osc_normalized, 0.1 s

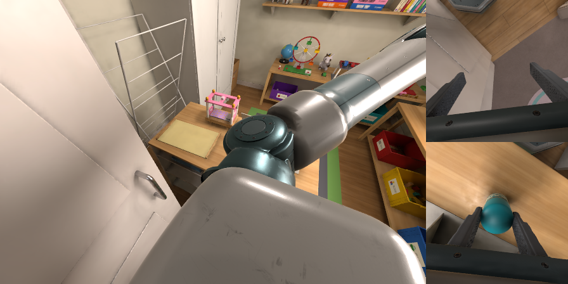R -9 -566 833, 0 0 -100, 95 32 0, 59. L 138 580 1178, 0 0 -100, -86 50 0, 128. Base. Head -65 50. Camera 81 -70 1508, 27 -58 -77, -91 -42 0

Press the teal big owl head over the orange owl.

[0.002, 0.005, -0.023, 0.000, 0.000, 0.000, 0.29, 0.000, 0.002, -0.001, 0.000, 0.000, 0.000, -1.00, 0.000, 0.000, 0.000, 0.000, 0.000]
